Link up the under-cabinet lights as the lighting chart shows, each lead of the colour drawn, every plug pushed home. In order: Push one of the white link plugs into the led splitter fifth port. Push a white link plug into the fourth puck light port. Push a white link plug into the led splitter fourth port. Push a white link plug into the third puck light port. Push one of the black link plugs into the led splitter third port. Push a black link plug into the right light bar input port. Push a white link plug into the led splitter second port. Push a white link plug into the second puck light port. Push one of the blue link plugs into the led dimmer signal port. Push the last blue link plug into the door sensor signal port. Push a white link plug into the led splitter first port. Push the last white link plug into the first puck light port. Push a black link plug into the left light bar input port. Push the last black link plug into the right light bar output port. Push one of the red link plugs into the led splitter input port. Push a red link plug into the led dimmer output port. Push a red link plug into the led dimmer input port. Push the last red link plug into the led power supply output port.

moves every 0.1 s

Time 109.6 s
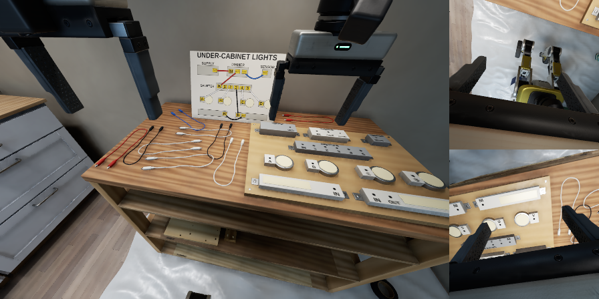C541 R539536311500600500401500515110e597491269 L464524295500600500599500485110e401478261 E508541

hold
B501500506
B505500521
B510500539
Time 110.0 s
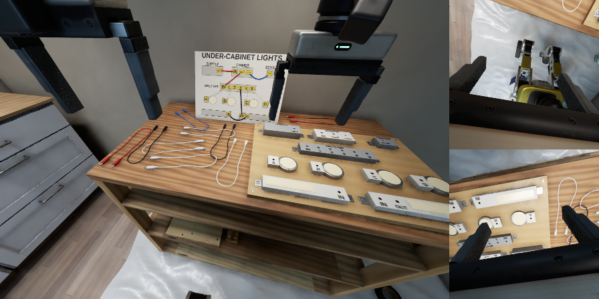C541 R539536311500600500401500515110e597491267 L464524295500600500599500485110e401478262 E508541

B514501553
R499500501 B515501558
L499500500 B514501555
R499500500 L499500499 B511500544
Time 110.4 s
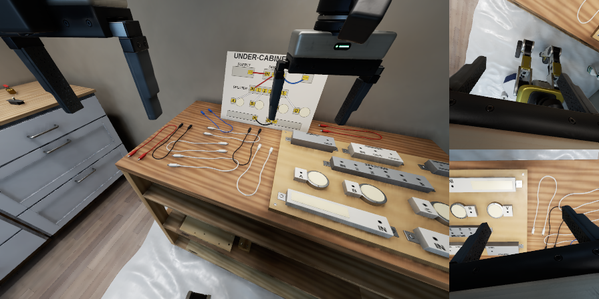C541 R538536311500600500401500515110e598491267 L463524295500600500599500485110e401478262 E509541

B506500527
R501500499
L502499499
hold
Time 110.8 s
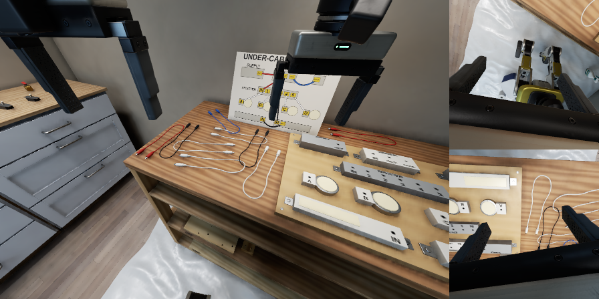C541 R539536310500600500401500515110e597491269 L464524295500600500599500485110e400478261 E508541

hold
hold
R500500500
hold
hold
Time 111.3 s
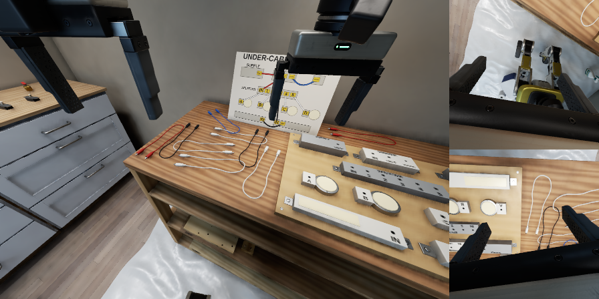C541 R539536310500600500401500515110e597491269 L464524295500600500599500485110e401478261 E508541

R500499502499504500500
R501498504498509501500
R502498507495517501500
R502499511493524502500
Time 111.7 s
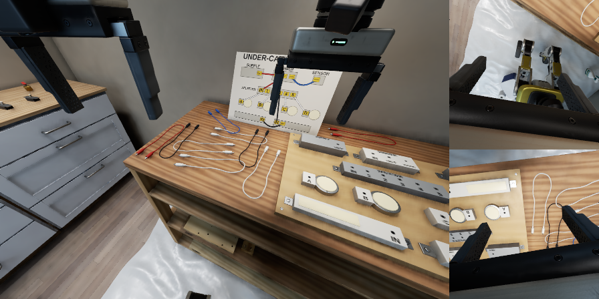C541 R539535313498600495405500533110e596491270 L464524295500600500599500485110e401478261 E508541

R502503515493530503500
R502507516493533504460e497503505
R502511517493535506460e500505504
R502513517493535507460e504508503
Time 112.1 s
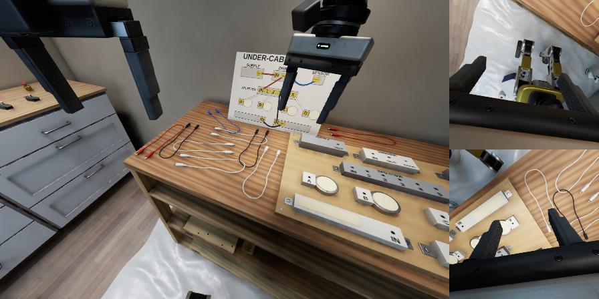C541 R540539320487598488432500574062e594492272 L464524295500600500599500485110e401478261 E508541

R502516517494535508460e508510501
R501517517496535508464e510510499
R501517517497535509500e513509496
R501518517498535510500
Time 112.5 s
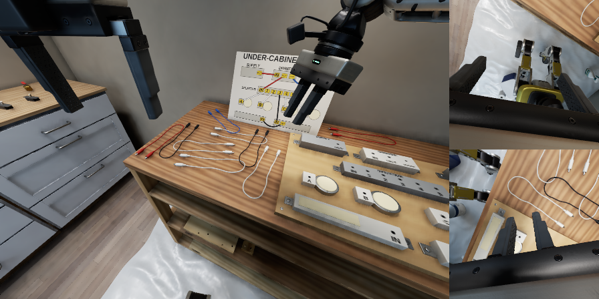C541 R540546327469595493478500598026e598497272 L464524295500600500599500485110e401478261 E508541

R501518517499535510500
R501519517500535509500
R501519517501535509500
R502519517503536509500e513501487
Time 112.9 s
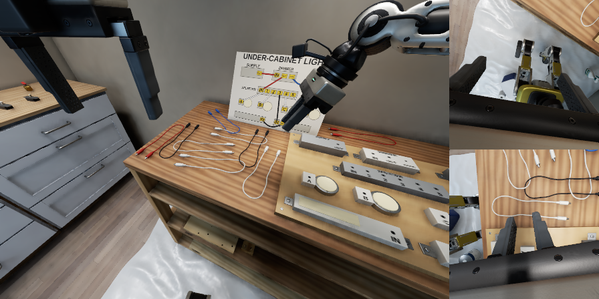C541 R541554334457589513530500595026e605500269 L464524295500600500599500485110e401478261 E508541

R503519516504536509500e510496486
R503519515505535509500
R504519515506534507500e502493492
R504518514507533506500e492485497
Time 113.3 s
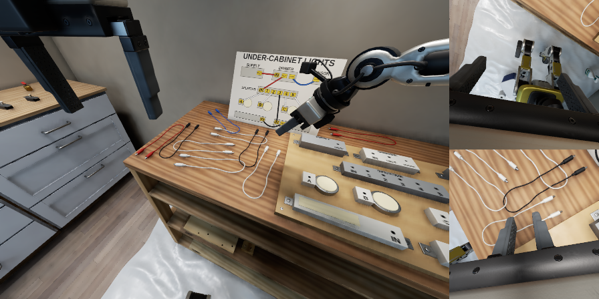C541 R542563341462582542573500568026e607498264 L464524295500600500599500485110e401478261 E508541

R503516511507528505500e483477500
R503513508506523504500e479477503
R504512507504521503500e483486506
R504513506504521503500e492502509
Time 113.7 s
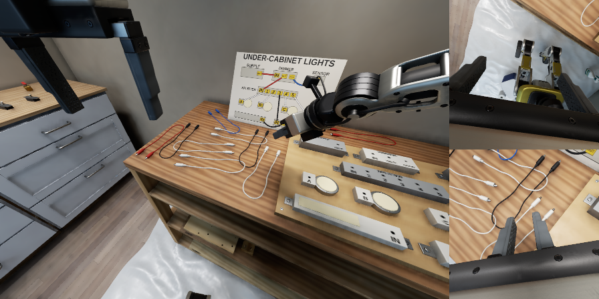C541 R544569344475577559592500540026e600490265 L464524295500600500599500485110e401478261 E508541

R505516506506524502500e503522515
R505516508508527502500e508536520
R507516509509531501500e501540526
R508519508510534500500e486532530
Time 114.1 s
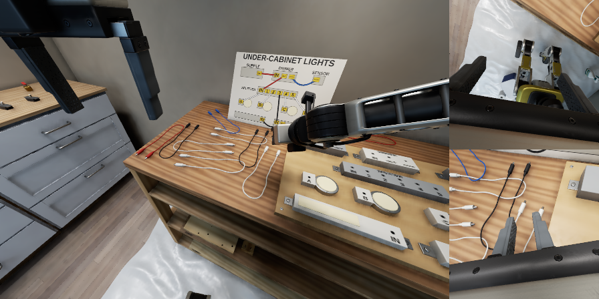C541 R546576347501569572600499499026e601503273 L464524295500600500599500485110e401478261 E508541

R507521505510534499500e471525533
R506521503510533498500e464523532
R506522501508528498500e465522527
R505522500506521498500
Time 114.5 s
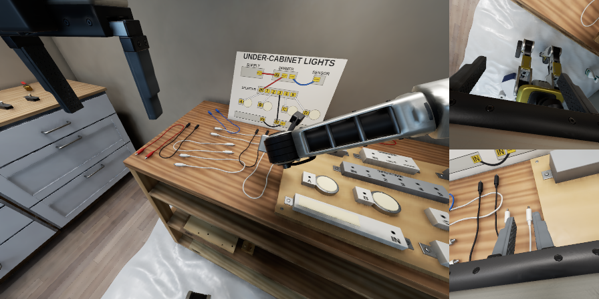C541 R549585349535559572590500456026e588513286 L464524295500600500599500485110e401478261 E508541

R504517499503513498500
R502513499501506499500
R501507500
R500503500
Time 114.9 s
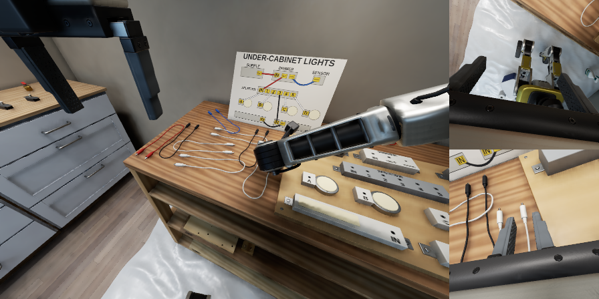C541 R549590348542557570586500449026e583518290 L464524295500600500599500485110e401478261 E508541

hold
hold
R502501503
R504504508
R507507513500499500500
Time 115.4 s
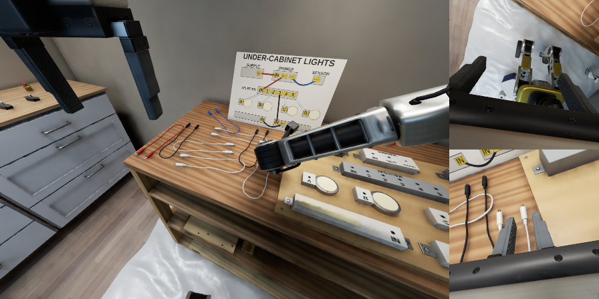C541 R550591350542558570586500449026e583519290 L464524295500600500599500485110e401478261 E508541

R508509515
R506510513
R504511509
R501510504
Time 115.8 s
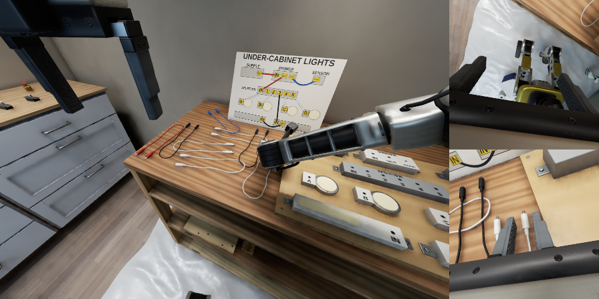C541 R553595355541558571586500450026e583522290 L464524295500600500599500485110e401478261 E508541

R501507501
hold
R500501500
R500500500500500500474
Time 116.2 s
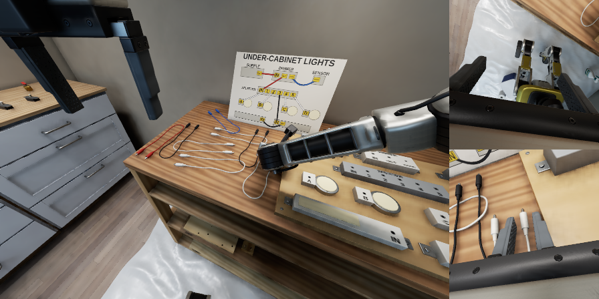C541 R553597356541557571586500450026e583524291 L464524295500600500599500485110e401478261 E508541

hold
hold
hold
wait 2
R500495499
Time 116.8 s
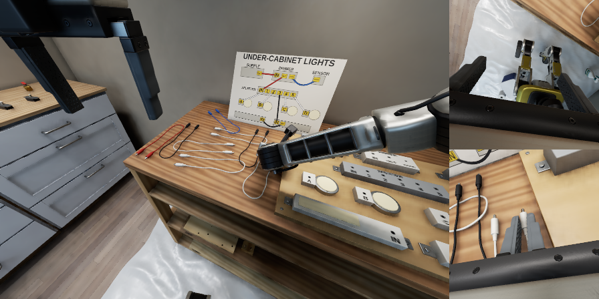C541 R553597355541558571586500450010e583524291 L464524295500600500599500485110e401478261 E508541

R502490497499501501500
R509482492495506503500e508483494
R519476487492511506500e516478489
R533474480488517510500e527479482
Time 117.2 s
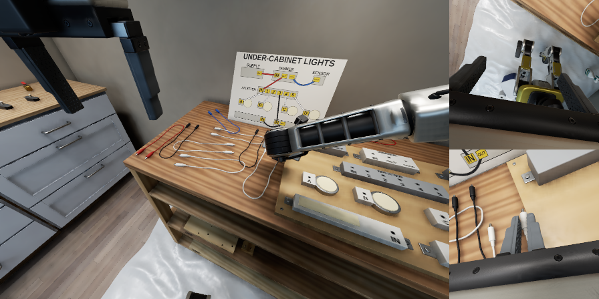C541 R559589351545566561580501440010e587518288 L464524295500600500599500485110e401478261 E508541

R544477474484522514500e536483475
R551481471483524517500e540488470
R555485471484525519500
R556488470485526520500
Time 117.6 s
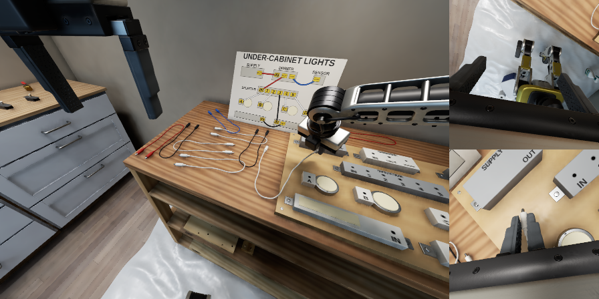C541 R581581339540588527554501416010e604512276 L464524295500600500599500485110e401478261 E508541

R556489471487526522500
R555490472490526523500
R554491473492526523500
R553492474494526523500
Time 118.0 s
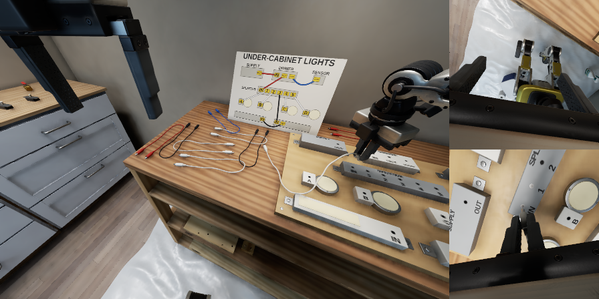C541 R604576327513599503518501402010e619516259 L464524295500600500599500485110e401478261 E508541

R553492475497526524500e521510464
R554493476499525524500
R554493478502525524500
R554495479504526524500
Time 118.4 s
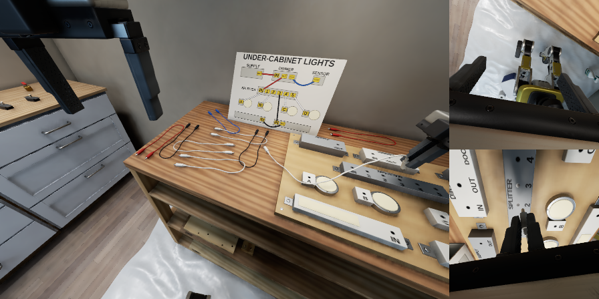C541 R627574317477597505480501402010e626521245 L464524295500600500599500485110e401478261 E508541

R553497481506525523500
R549504483508523521500
R543510486508520517500
R531516490506515512500
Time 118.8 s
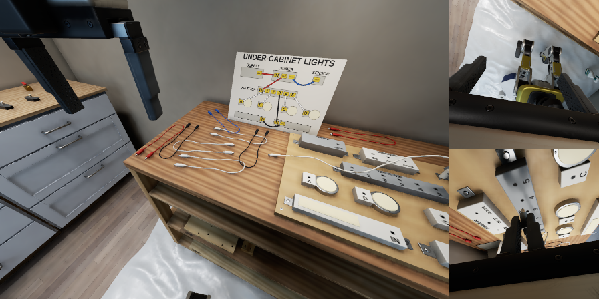C541 R647576310455585527450500414010e629527238 L464524295500600500599500485110e400478261 E508541

R519518495504510507500
R509516498502505503500
R503512499
R500507500
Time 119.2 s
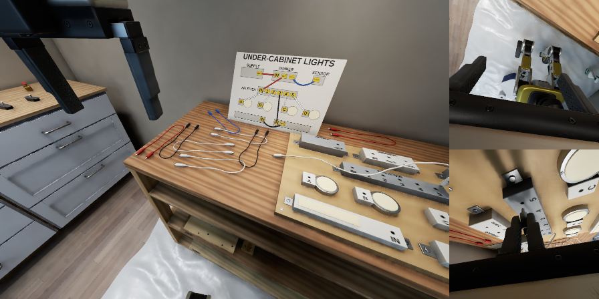C541 R650582309453582532444500417010e629530238 L464524295500600500599500485110e401478261 E508541

hold
hold
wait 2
R500501500501500501500
R500503499
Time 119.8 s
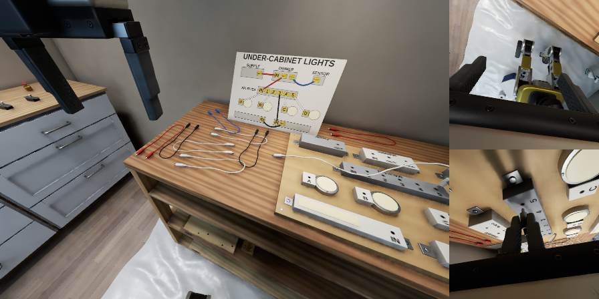C541 R650583310452582532444500417010e629531238 L464524295500600500599500485110e401478261 E508541

R500505499
R500506499500500501500
R500507499
R500508500
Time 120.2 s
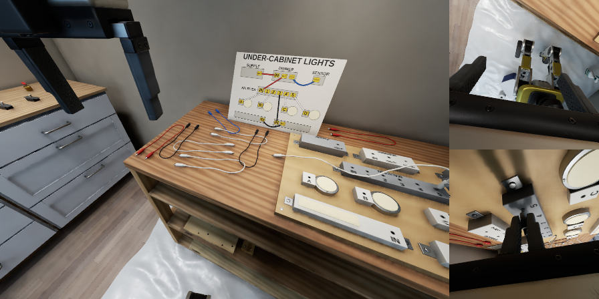C541 R650585309451581533444500417010e629532238 L464524295500600500599500485110e401478261 E508541

R500510499
R500511499
R500512499
hold
